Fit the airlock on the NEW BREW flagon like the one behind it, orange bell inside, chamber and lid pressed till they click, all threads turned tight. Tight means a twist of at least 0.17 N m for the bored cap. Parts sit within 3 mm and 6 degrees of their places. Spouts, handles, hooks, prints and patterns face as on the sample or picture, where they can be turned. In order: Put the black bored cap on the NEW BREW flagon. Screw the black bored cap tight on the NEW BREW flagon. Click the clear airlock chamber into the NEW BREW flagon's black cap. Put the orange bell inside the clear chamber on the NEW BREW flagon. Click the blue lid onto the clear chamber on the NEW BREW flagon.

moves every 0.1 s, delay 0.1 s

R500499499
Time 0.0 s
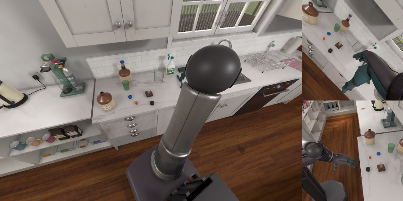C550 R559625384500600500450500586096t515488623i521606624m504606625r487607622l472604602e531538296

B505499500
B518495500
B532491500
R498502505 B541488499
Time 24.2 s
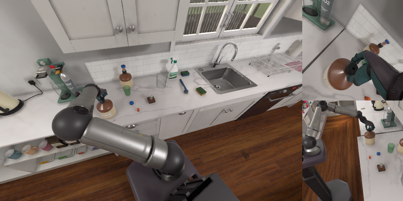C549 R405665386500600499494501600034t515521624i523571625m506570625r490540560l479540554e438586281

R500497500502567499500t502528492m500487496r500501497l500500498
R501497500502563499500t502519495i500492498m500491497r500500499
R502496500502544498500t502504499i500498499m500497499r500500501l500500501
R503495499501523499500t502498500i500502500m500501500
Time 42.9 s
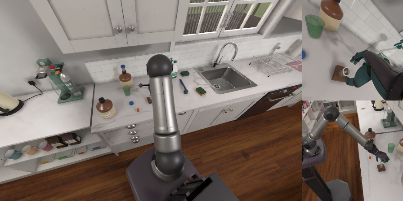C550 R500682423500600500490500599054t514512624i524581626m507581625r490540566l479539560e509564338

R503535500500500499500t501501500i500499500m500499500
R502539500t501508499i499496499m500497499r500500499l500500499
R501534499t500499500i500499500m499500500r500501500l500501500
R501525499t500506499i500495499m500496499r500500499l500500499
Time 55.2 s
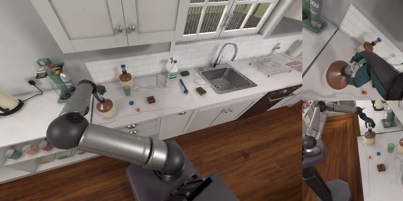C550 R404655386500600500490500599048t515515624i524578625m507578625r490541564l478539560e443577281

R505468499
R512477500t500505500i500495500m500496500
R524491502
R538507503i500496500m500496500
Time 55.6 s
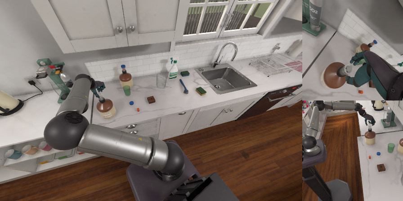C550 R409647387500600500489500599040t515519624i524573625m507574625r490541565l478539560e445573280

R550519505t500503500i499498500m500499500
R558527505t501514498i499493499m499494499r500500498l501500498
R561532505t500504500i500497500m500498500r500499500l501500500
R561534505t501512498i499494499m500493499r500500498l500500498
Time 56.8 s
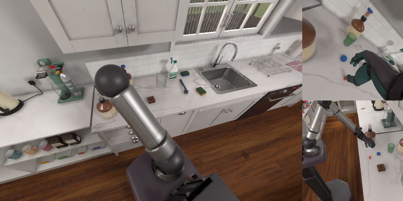C550 R463683392501600500490500599036t515521624i523572625m506572625r490540566l479539560e476558317

R528534502
R517523500
hold
hold
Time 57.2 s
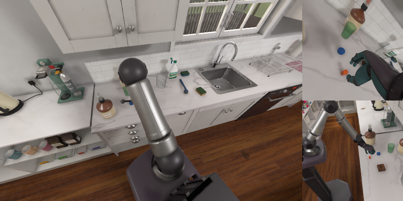C550 R471693392500600500490500599036t515521624i523572625m506572625r490540566l479539560e485562328

hold
hold
R501508500t500505500i500497500m500496500
R502516500
R502521499i500497500
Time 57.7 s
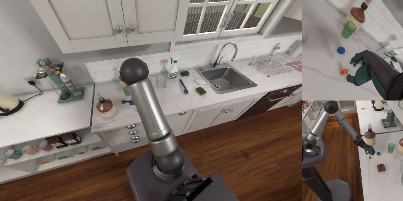C550 R471694392500600500489500599032t515524624i523571625m506570625r490540566l479539560e485563330

R501521499t500501500i500501500
R501518499t501504499i500499500m500497499r500500499l500500499
R501515500t501500500i500501500m500499500r499500500l500499500
R501510500t500504499i500498500m500498499r500500499l500500499
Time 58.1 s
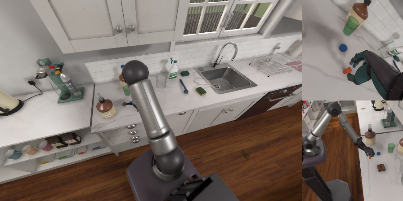C550 R471701392500600500489500599026t515528624i523569625m506566625r490540566l479539559e486568334

Rt500502501i500497501m500496501r500500501l501500500
R501502499
R501501499t500502501i500495500m500496500l500500501
R501501499t500504500i500494500m500494500
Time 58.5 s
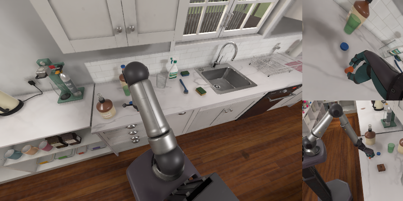C550 R471704392500600500490500599020t515529624i523567626m506563626r490540566l479539559e486569336

Rt500505500i500494500
Rt499500500i500494500m500500499
Rt500504499i500498499m500498499r500500499
Rt501509497i500497498m500496498r500500498l501500498
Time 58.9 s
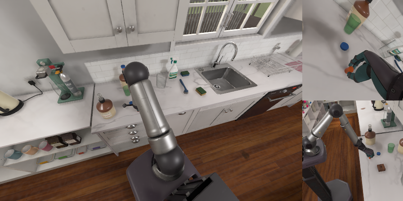C550 R471704392500600500490500599016t515530625i524561626m506560625r490540567l478539560e486570336

Rt501511497m500495499r500500497l501500497
Ri499496499r500500497
Rt501508498r500500497l501500497
Rr500500497
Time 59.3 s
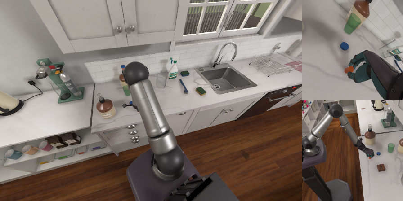C550 R471704392500600500490500599014t515532624i524562626m506560626r490540563l479539557e486570336

Rr500500497l500500498
Rm500496498r500500497l500500498
hold
Rr500501498l500501498
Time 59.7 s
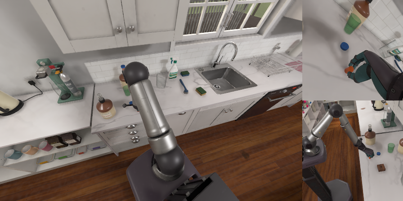C550 R471704392500600500490500599014t516532624i524562626m506559625r490540559l479539554e486570336

hold
R500500499
Rr500501498l500501499
hold
hold
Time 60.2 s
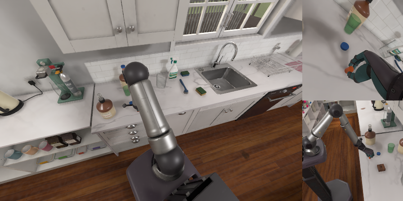C550 R471704392500600500490500599014t516532624i524562626m506559625r490541557l478541552e485570336

R500487499r499501499
R498473499
R494455499
R488444498
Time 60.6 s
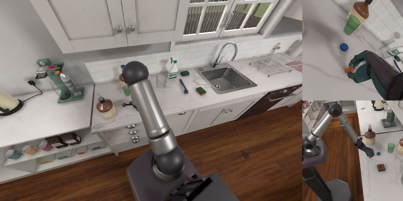C550 R470697392500600500489500599014t516532624i524562626m506559625r490542556l478541552e484564330

R481438497
R475438496
R469440496
R464442496t501510497i499495498r500501500
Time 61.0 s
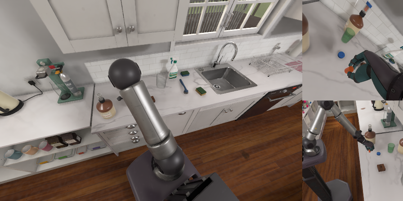C550 R463678391500600500489500599014t516532624i524562626m506559625r490542556l478541552e474555310

R460444496t501511497i499494498m500495498l500501499
R457446495e462508442
R454449495t501510497
R452451495t501509498i499495499m500496499
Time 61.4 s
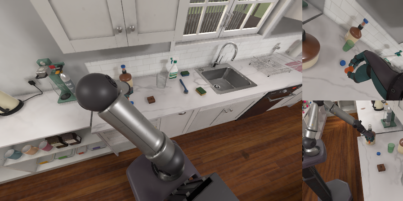C550 R450660390500600500490500599014t516532624i524562625m506559625r490543556l478542551e462556290

R450454495t500508498
R448458494
R446462494
R443466494
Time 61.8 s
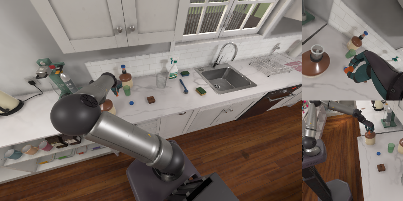C550 R431644389500600500490500599014t516532624i524562626m507560626r490543556l478542551e455561280

R442472494e480523491
R443479494
R452488494
R465495496
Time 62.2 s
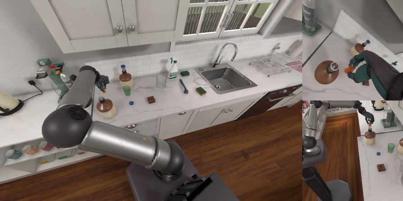C550 R411635387501600500490500599014t515532624i524562626m507560626r490543556l478542551e448568279

R481499497t501508498
hold
hold
hold
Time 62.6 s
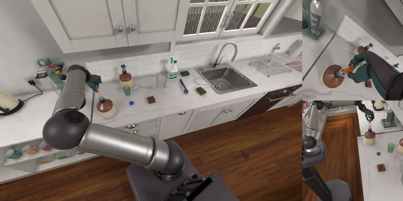C550 R404635386500600500490500599014t516532624i524562626m507559626r490543556l478542551e447571279

R502508501
R503517501
R503524501
R503524501501500501500
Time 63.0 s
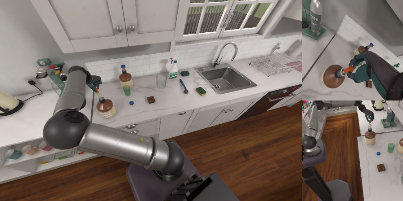C550 R404639386500600500490500599014t516532624i524562626m507559626r490543556l478542551e446572280

R502519500
R502514500
R502510500
R502508500t501506499i499496499m500497499
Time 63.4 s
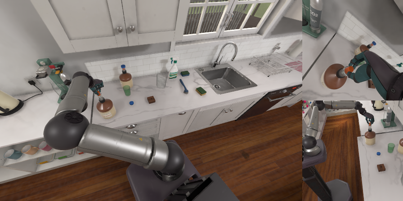C550 R404645387500600501489499599014t516532624i524562626m507559626r490543556l478542551e445574280

R502506500t500502500i500499500m500499500
Rt500499500i500501500m500501500
Rt500497500i500503500m500503500
Rt500496500i500505500m500506500
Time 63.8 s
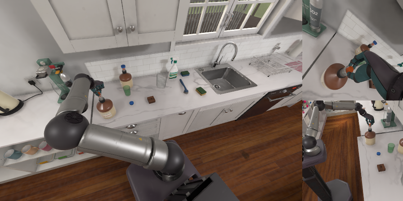C550 R404647387500600501489499599017t516529625i524563626m507560626r490543556l478542551e444574280

Rt500494499i500505500m500510500r500498503l501498503
Rt499497500m500510500r500499503l500499503
Rt499500500m500508500r500498506l501498505
Rm500501500r500499505l500499503
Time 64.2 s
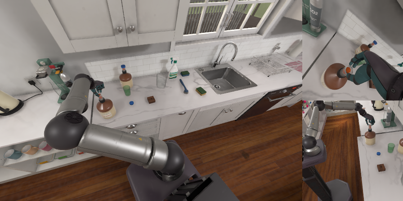C550 R404647387500600501489499599029t515525625i524568626m507570625r490542559l478541554e444574280

R501499499m500498500r500500504
Rm500497500r500500502l500500502
Rr500500502
hold
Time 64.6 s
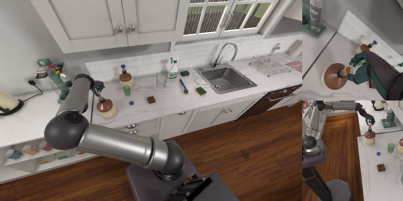C550 R404647387500600501489499599028t515526625i524568626m507568625r490541564l478539557e444574280

R503494501t500489500i500511500m500511500r500500502l501500502
R506485502t500484500i500515500m500515500
R514481507
R524486513
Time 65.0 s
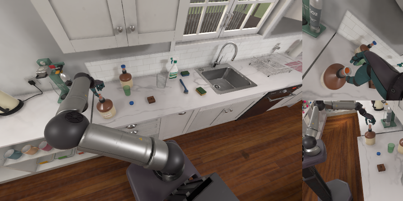C550 R406644388499600501489499599055t515512625i524582626m507582625r490541566l479539559e446572280

R536500520e507492514
R545516525
R549529527
R550536527
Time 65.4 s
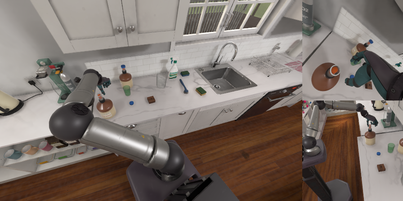C550 R419647395500600501489499599058t515510625i524583626m507583625r490541566l479539559e449570287

R548541526500500500500
R546544525
R544547524
R541550522
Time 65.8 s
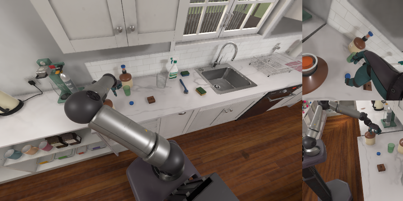C550 R434662404500600500489500599059t515510625i524583626m507583625r490541566l479539559e453569300

R539552521
R536554519
R533556517
R528557515
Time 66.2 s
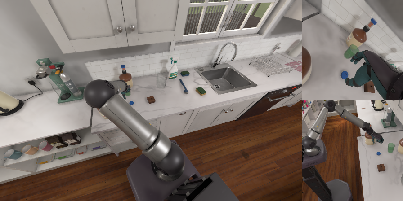C550 R448684412500600500489500599059t515510625i524583626m507583625r490541566l479539559e459573316

R522552511500500500500
R515542507
R508528503
R504514501
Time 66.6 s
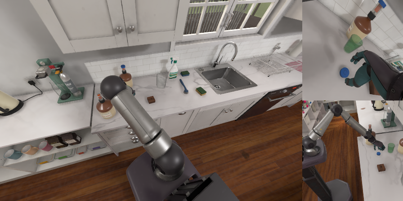C550 R452697414500600500489500599059t515510625i524583626m507583625r490541566l479539559e464580328

hold
hold
hold
R502507499t500504500i500496500m500495500
R502515499
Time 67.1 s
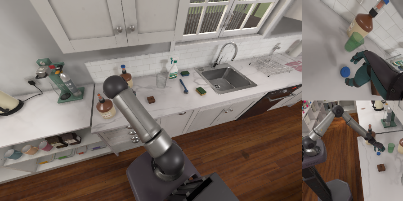C550 R452698414500600500489500599058t515510625i524583626m507583625r490541566l479539559e465581329

R502520499t500500499i500500499m499500500
R501521500t501508499i499497499m500497499r500500499
R502518499t500502500i500499500m500499500
R502515499t500508500i500495500m500495500l500500499
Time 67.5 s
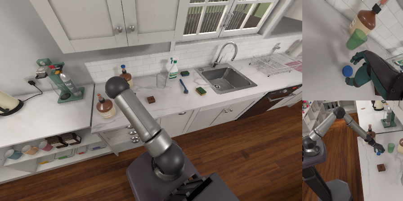C550 R453705414500600500489500599048t515516624i523579625m506579625r490541566l479539559e465585333

R501509499t500498500i501500500m500501500l500499500
R501505499t500504500i500495500m500495500
R501502500t500504500i500495500l500500501
Rt500504500
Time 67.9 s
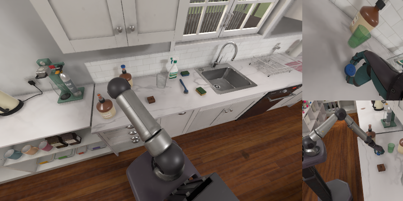C550 R453709414500600500489500599042t515519624i524575625m506575625r490541566l478539559e466587334

R501501500t500499500m500495500
Rt500505499m500498499
Rt501517497i499493499m500494498r500500498l501500498
Rt502528493i498488498m500490497r500500497
Rt502528492i498486497m500488496r500500497l501500497
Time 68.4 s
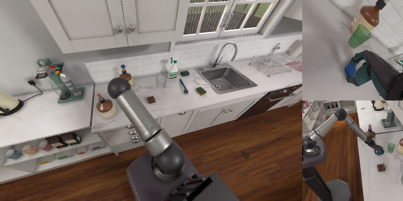C550 R453709414500600500489500599036t515521624i524572625m506572625r490541564l479539559e466587334

Rt503528491i498484496m499486495r500500497
Rt503527492r500500497l501500497
Rm500486496r500500497
Rr500500497l500501498
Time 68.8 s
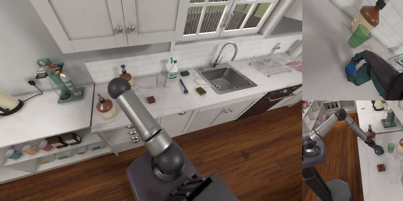C550 R453709415500600500489500599034t515523624i524572625m505572625r490540561l479539555e466587334

Rr500501497l500500498
hold
Rr500501498l500501498
R501494499
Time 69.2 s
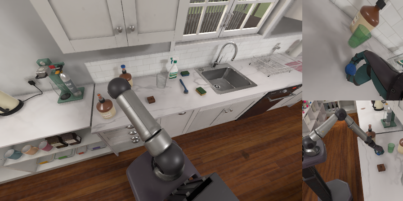C550 R453709414500600500489500599035t515523624i524572625m506572625r490541557l479540553e466587334

R501482498
R498466498r499501499l500501499
R494451496
R489442493e479475460
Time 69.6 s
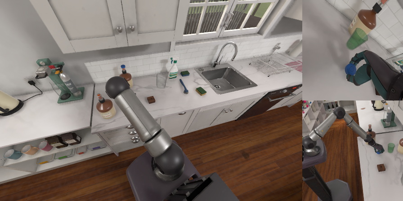C550 R452700414500600500489500599035t515522624i524572625m506572625r490542556l478541551e464581329

R485438490e476477454
R481438487e476480452
R477440486e479484453
R474442484e482487454
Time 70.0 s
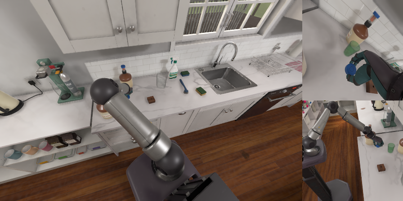C550 R445679410500600500489500599035t515522624i524572625m506572625r490542556l478541551e457573313

R472444482
R470446481
R468447480
R466449479
